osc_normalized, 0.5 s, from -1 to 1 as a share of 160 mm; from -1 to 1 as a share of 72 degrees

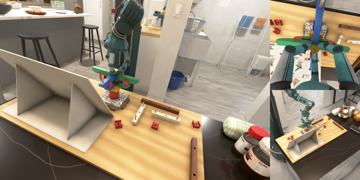R 545 -63 189, -1 0 -100, 74 67 -1, 22, tips 0 -20 151, 16 9 151, -17 10 151. Base. Camera 1105 -48 444, -83 13 -54, 8 99 12

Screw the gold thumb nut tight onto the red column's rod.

[0.004, 0.006, -0.005, 0.005, 0.000, 0.470, 0.69, 0.000, -0.050, 0.019, 0.063, 0.038, 0.026, -0.069, 0.044, 0.032, 0.000, 0.000, 0.000]
